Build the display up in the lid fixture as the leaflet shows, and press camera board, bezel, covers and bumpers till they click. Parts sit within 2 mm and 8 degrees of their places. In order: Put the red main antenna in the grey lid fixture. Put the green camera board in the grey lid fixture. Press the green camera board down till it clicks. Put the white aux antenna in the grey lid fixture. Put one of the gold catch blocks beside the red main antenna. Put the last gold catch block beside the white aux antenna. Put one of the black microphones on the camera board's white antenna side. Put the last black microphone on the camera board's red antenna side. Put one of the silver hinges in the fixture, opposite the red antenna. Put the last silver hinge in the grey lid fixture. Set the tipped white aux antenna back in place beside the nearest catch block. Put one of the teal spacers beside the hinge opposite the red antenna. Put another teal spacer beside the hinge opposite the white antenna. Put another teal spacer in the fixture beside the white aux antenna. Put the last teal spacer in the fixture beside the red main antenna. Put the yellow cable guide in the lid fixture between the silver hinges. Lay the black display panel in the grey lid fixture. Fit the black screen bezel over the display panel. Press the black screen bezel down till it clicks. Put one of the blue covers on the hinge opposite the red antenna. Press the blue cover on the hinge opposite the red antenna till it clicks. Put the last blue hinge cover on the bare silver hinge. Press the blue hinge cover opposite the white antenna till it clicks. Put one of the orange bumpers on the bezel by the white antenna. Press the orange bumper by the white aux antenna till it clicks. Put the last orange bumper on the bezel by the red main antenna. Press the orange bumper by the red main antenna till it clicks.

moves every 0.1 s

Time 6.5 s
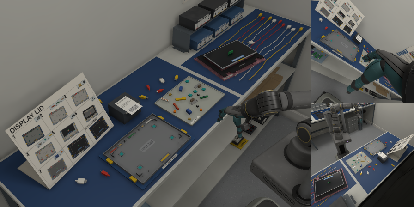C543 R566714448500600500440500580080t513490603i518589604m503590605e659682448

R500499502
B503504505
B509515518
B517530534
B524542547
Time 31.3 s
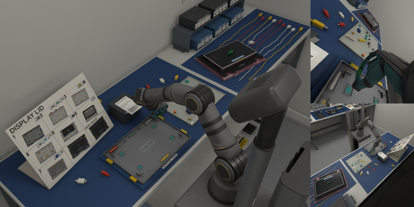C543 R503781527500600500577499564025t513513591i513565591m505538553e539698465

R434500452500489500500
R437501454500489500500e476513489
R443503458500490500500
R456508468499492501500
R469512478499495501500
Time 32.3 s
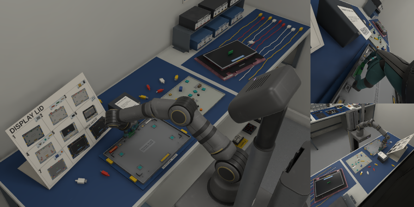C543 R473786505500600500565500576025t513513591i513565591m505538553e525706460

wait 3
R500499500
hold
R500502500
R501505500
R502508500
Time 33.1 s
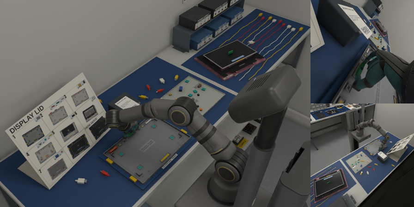C543 R473787505500600500565500576025t513513591i513565591m505538553e525706460

R502508500500499500500
R501506500
hold
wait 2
R501501501
R501502501
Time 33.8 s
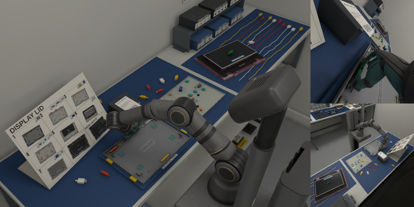C543 R473789505500600500564500577025t513514591i513565591m505538553e525707460

hold
hold
hold
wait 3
R501501501
hold
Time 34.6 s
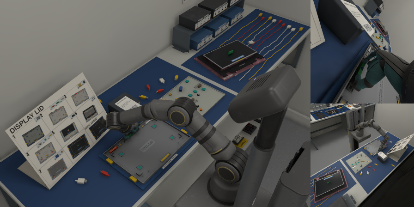C543 R474790505500600500564500577025t513514590i513565591m505538553e525707460

hold
Rt500505499i501495499
Rt500502500i500498500
Rt500499500i500501500
Rt498498500
Rt500498500i500502500
Rt500497501i500502500
hold
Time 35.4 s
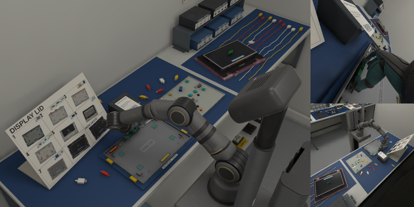C543 R474790505500600500564500577028t513512590i513568591m505538553e525707460

hold
Rt500498500
Rt500498500
R500500500t499497500
R500496500t500497500
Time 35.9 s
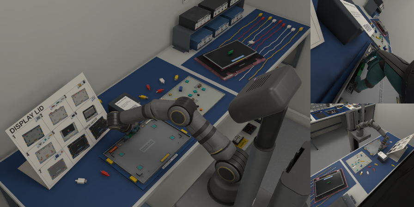C543 R474789506500600500564500577029t512511591i513568591m505538553e525707460

R500493500t501499500i500497501m500499510
R501492500t501500500i501492501
Ri501488501
R501498501499500500500i501488500
R500499501t500502500i500498500
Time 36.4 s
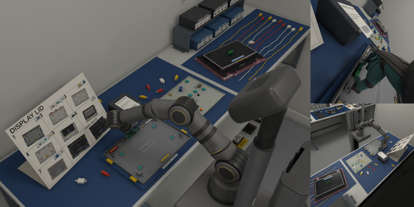C543 R474788505500600500564500577025t513509591i514558592m505536563e526706460

Rt500507499i500499498m500500499
Rt500505500i500496500m500500499
Rt501509500m500501500
Rt502511500m500500501
Rt501511500i500498500
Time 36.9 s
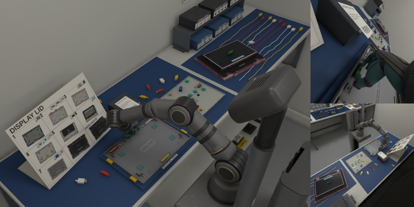C543 R474787505500600500564500577013t514519591i515553592m505537562e526706460

R501500501t500502500i500498499
Rt500499499i501495498m500500498
Rt500499500i500499500m500500499
Rt501503500
R501500500t501504500m500500501
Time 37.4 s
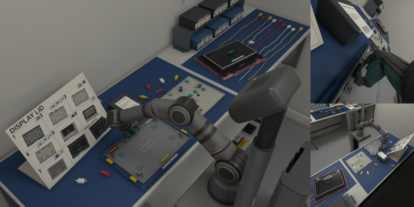C543 R474788506500600500564500577008t514523591i515551591m505536561e526706460

R501502500t500501500i500500499
R501505500t500502498i501497498m500500499
R501509501t500500499i500500499m500500501
R501511501t500502499i500498500m500500499
R500511500t500504499i500497499m500500498
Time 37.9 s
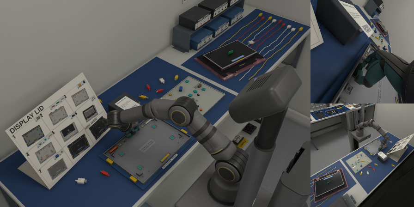C543 R474789506500600500564500577004t515526589i515550589m505536562e525706460

R500511500t501505499i501496499
R500510500i500497500m500500497
Ri500497501m500500497
hold
hold
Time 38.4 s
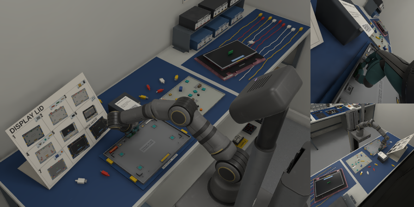C543 R474789506499600500564500577001t514528588i516547588m505536557e525707460

R500506500m500500497
R500503500
R500499500t501502501i500499502
R500496500m500501498
R500493500t500501501i500500502m500501499
R501488501m500501500
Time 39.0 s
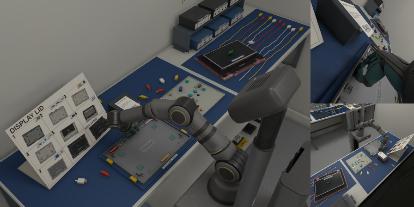C543 R474788505500600500564500577000t515529589i516546590m505537554e525706460

R504481506500499500500t500499501i500502501m500500503
R509475513500498500500t500497501i499505501m500499506
R518471526500496500500t500496501i499507501m500499507
R527470539500495500500m500500506
R535475552500493500500e526485513
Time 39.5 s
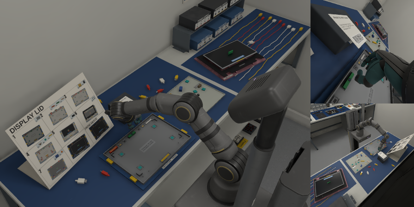C543 R479779512500600500561500579005t515526590i515553592m505536561e531701460

R541481560500493500500e527489516
R543489564500492500500e525494519
R544495565500492500500e522499519
R544498565501492500500e520503521
R545500565501492500500
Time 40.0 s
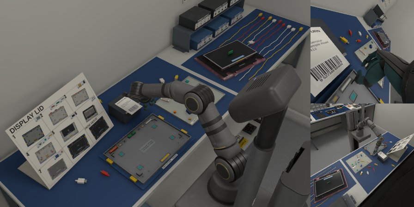C543 R495774538500600499552501585007t515526590i515554592m505537562e541699468

R544502565501492500500
R543506563500492500500
R537513554500493500500
R530519543500494500500
R519523528501496500500
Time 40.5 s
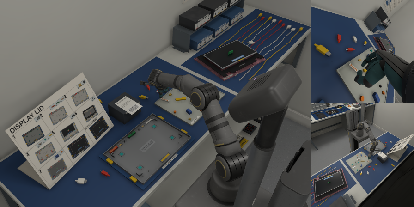C543 R512777562501600499543501590007t515526590i515554592m505537562e547705478

R510523516
R504519506
R501513502
R500507500
R500503500
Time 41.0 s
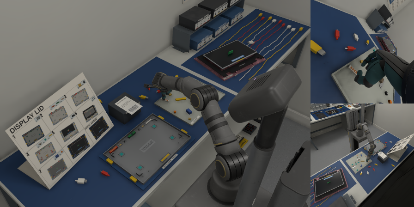C543 R514784566500600500541500591007t515526590i515554592m505537562e547709481

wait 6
R499499500
hold
hold
hold
hold
R500504500
R500508500
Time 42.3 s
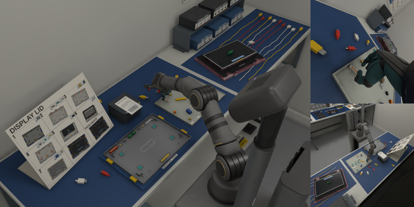C543 R514785566500600500541500591007t515526590i515554592m505537562e546709481

R499513500
R499515500
R499515500
R499513500
R500509500
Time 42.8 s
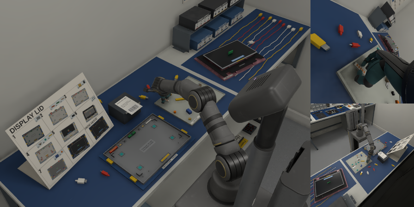C543 R514791566500600500541500591007t515526590i515554592m505537562e545711482

hold
hold
Rt500503500i500497500
Rt500505500i500495500
hold
Ri501495500
